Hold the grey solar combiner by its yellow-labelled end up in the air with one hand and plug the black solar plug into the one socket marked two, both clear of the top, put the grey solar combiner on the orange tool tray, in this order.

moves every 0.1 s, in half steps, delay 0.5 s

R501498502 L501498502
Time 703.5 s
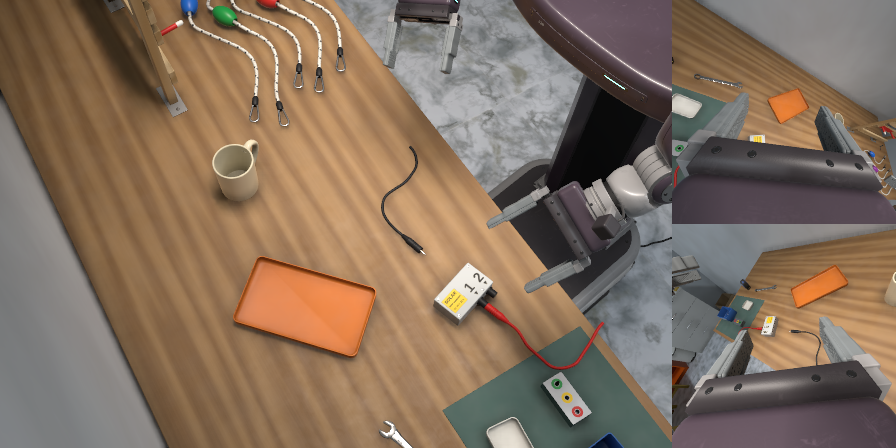C562 R518765458480550416413530539094e539667509 L545756367417550474452461579094e612666407

hold
Re498500501 L503498501e507506508
R503500501
L501500502503498501500
L499500503509492499500
L498504504518484499500
L496506505527478498500
L495510508536470497500
L494514510545462497500
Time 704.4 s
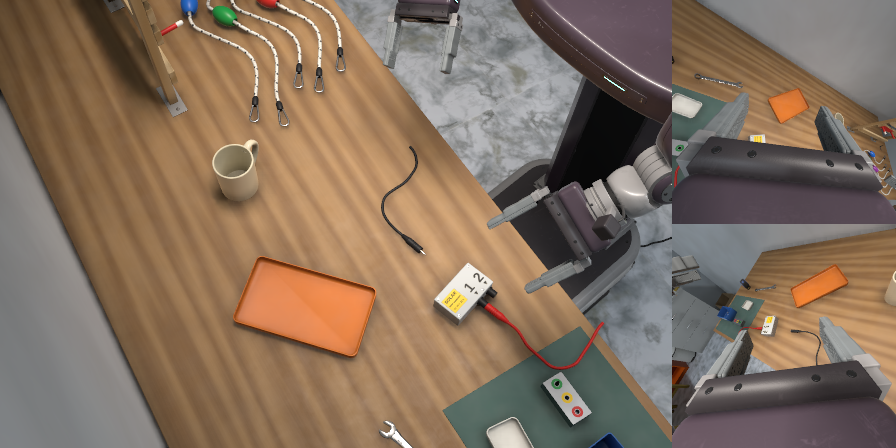C562 R519765458480550416413530539094e539667509 L545756367417550474452461578094e613666408

L496518512550456498500
L494518513552452497500
L494522513552448497500
L493524511548448499500
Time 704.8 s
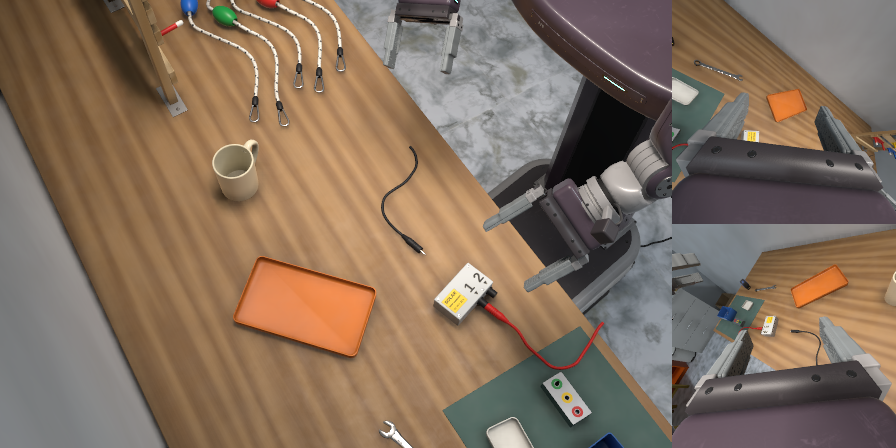C562 R519765458480550416413530539094e539667508 L544757367421554472444452567094e612665409

L493528511547444497500
L494532513545444497500
L494534513543442498500
L496536512542440496500
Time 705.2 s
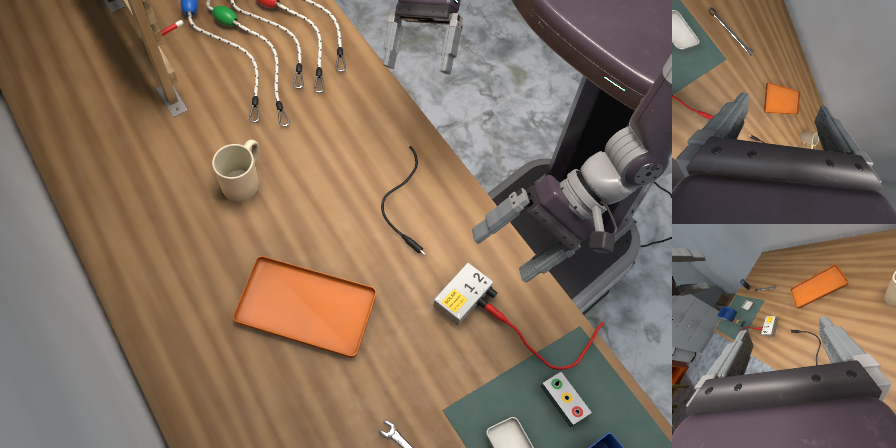C562 R519765458480550416413530539094e539667508 L542761369431566470427436524094e608663411

L496538512540440497500
L496540512537438496500
L496542512535438496500
L498544515532438495500
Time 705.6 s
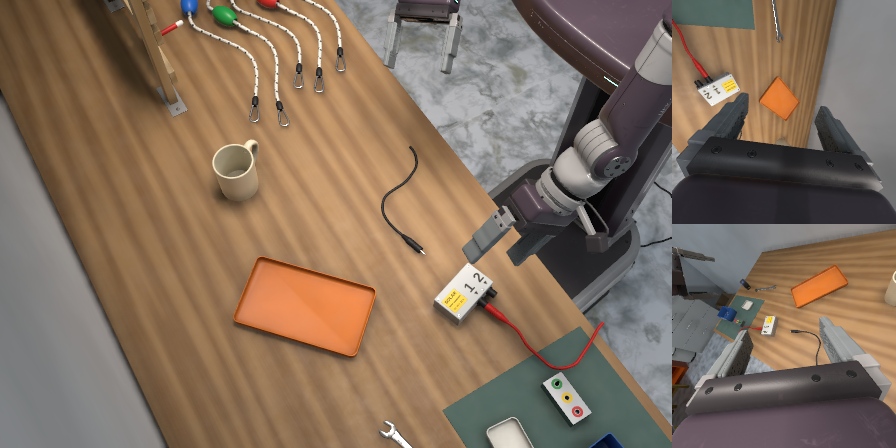C562 R518765458480550416413530539094e539667508 L540768372445578470428438470094e602664412

L498544515529434494500
L497546514528432493500
L496548512526434494500
L495552515525434492500
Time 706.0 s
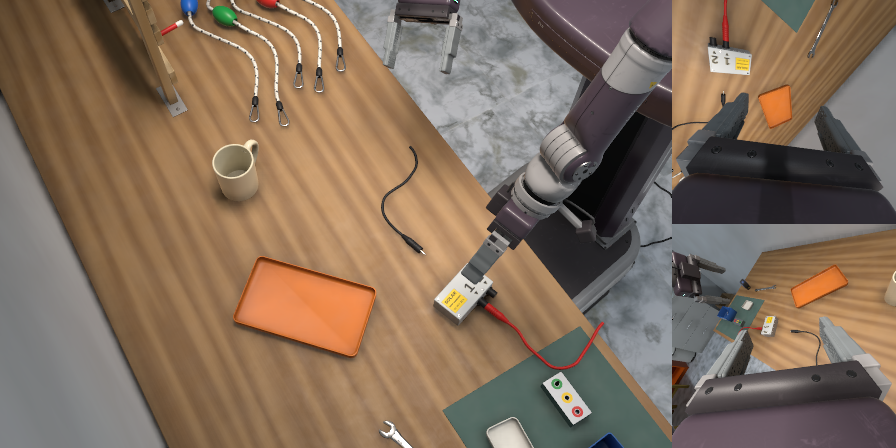C562 R518765458480550416413530539094e539667508 L539777374461588474452457424094e594668411

L497552514524434490500
L497552514522434489500
L497546514518438491500
L496540512515446494500
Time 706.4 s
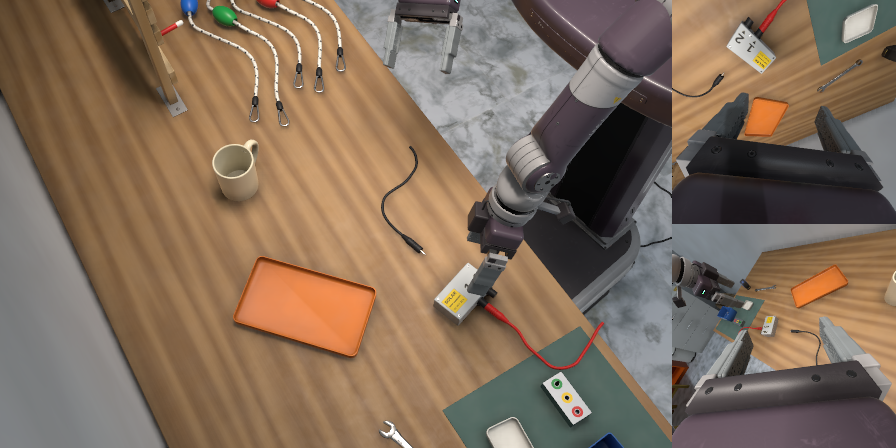C562 R518765459480550416413530539094e539667509 L538787377477595480495479402094e588677410

L499532510513458495500
L500522507510472497500
L500514504506482499500
hold
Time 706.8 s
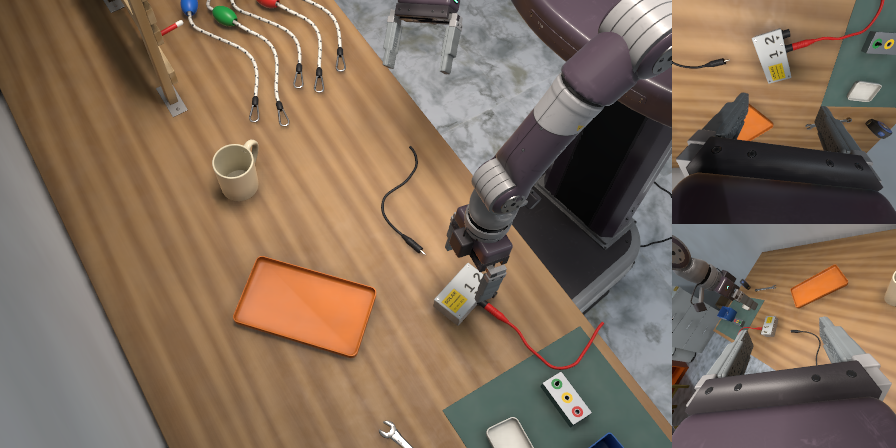C562 R518765458480550416413530539094e539667509 L536799380493599490544494410094e579688407

L503500501500498500500
hold
hold
hold
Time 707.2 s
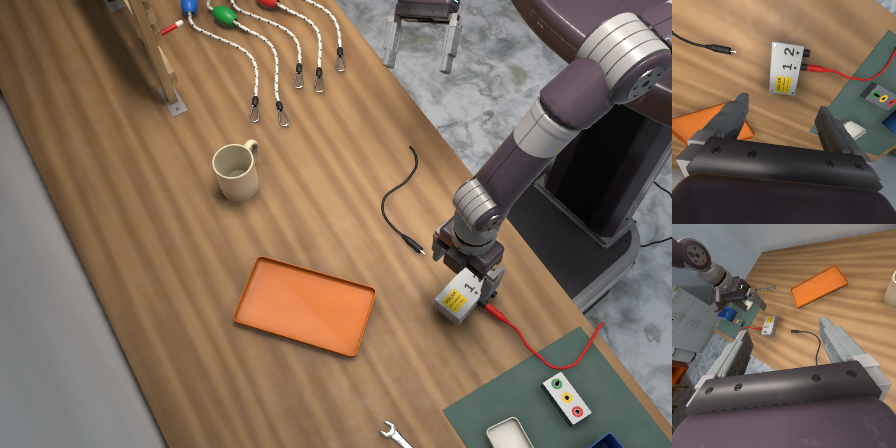C562 R518765458480550416413530539094e539667509 L535806382500600499571499429094e575696405

hold
hold
L503496501
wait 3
R503502501 L503504501
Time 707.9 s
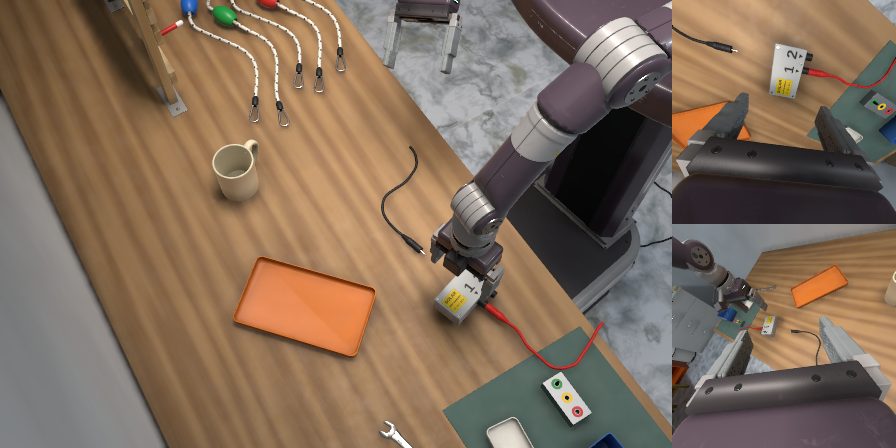C562 R518765458480550416413530539094e539667509 L535807382500600500573500432094e575697404

R503516501e500518500 L503518501e499520498
R503534501e499536498 L502534499e499536498
R502546499e495548499 L502546499e499548498
R500548500e493550500 L502546499e499548498
R501546502e497548499 L503544501e499546498
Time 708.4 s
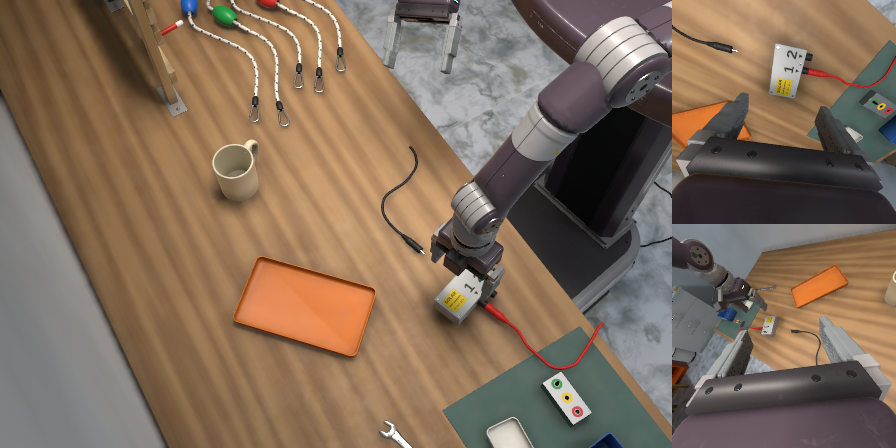C562 R518765458480550416413530539094e539667509 L535807382500600500573500432094e575696404

R503540501e500544500 L501542502e500544500
R503534501e506536499 L501534502e500540500
R503520501e512524500 L503520501e503526501
hold
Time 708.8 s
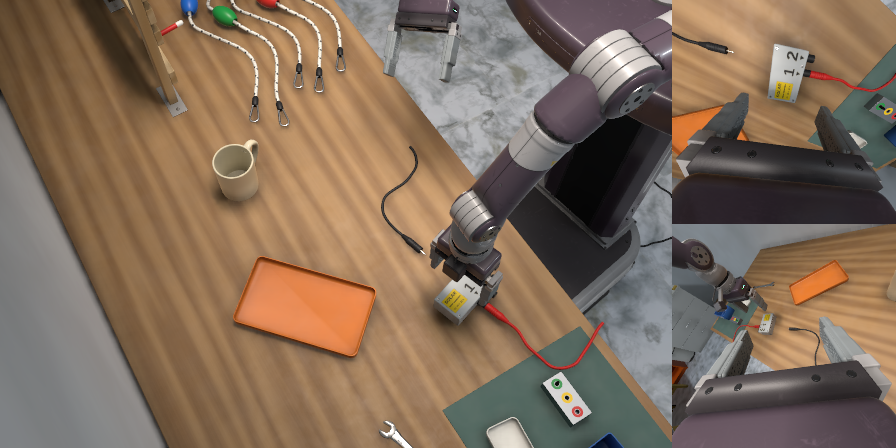C562 R519772458480550416413530539094e538674508 L535814382500600500573500432094e574703404

hold
hold
hold
hold
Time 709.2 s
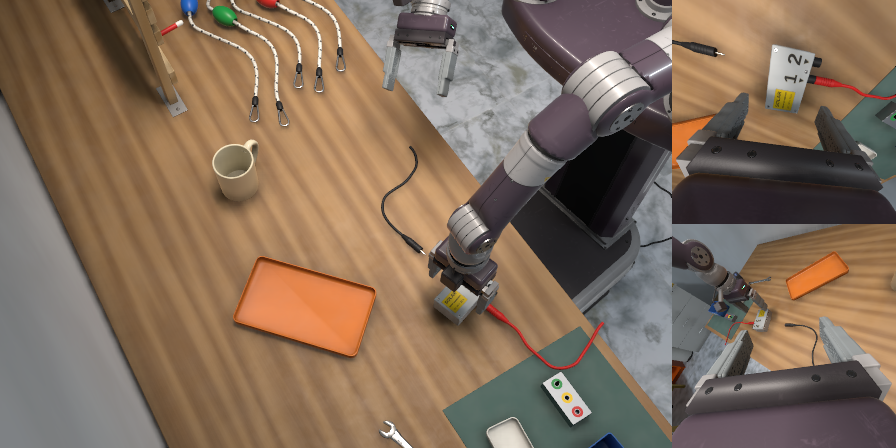C562 R518782458480550416413530539094e538684508 L535824382500600500573500432094e574713404

L503508501500500500495
L503518501500500500492
L502530499
L502542499
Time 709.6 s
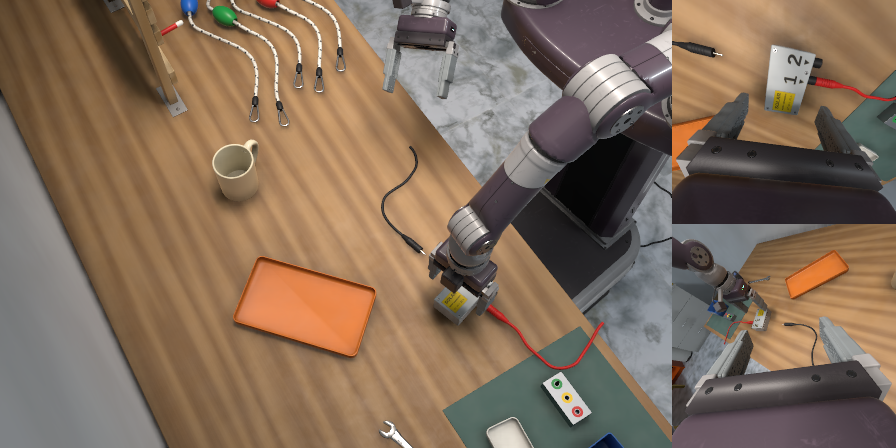C562 R518782458480550416413530539094e539684509 L536824382500600500573500432094e575714404

L502548499
L502546499501502502500
L502536499
L502522499
